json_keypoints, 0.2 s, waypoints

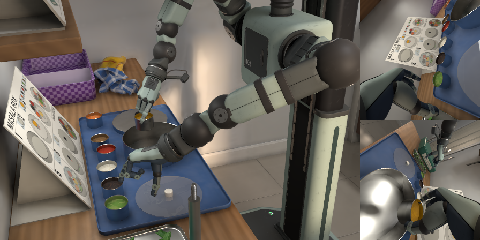R 467 -36 121, 32 -12 -94, 47 88 5, 35, tips 13 7 104, 13 71 105, 5 38 53, -9 36 47. L 562 283 112, 34 4 -94, -75 61 -24, 47, tips 13 2 104, 13 -80 105, 5 -36 62, -8 -34 55. Base. Camera 690 1056 655, -26 -86 -44, -95 31 -4
{"right": {"points": [428.4, -21.7, 234.1, 453.7, -59.9, 119.9, 479.6, -11.9, 122.6], "thumb": [12.9, 7.2, 104.4], "index": [12.8, 70.8, 105.4], "middle": [5.0, 37.9, 53.1], "ring": [-8.6, 35.6, 47.1]}, "left": {"points": [521.0, 277.6, 224.5, 536.4, 303.2, 103.5, 587.0, 262.1, 119.9], "thumb": [12.8, 1.6, 104.4], "index": [12.6, -80.1, 105.2], "middle": [5.3, -36.4, 62.4], "ring": [-8.4, -33.6, 55.5]}, "base": [0.0, 0.0, 0.000]}

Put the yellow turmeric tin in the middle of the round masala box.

{"right": {"points": [413.3, -2.4, 230.7, 442.0, -33.7, 116.7, 460.6, 0.8, 118.7], "thumb": [13.7, 19.9, 103.4], "index": [13.6, 59.0, 104.5], "middle": [5.0, 37.9, 53.0], "ring": [-8.6, 35.6, 47.0]}, "left": {"points": [521.1, 277.3, 224.2, 536.7, 302.9, 103.2, 587.2, 261.8, 119.7], "thumb": [12.8, 1.5, 104.5], "index": [12.7, -80.3, 105.0], "middle": [5.2, -36.6, 62.7], "ring": [-8.4, -33.5, 55.7]}, "base": [-0.2, 0.2, 0.000]}
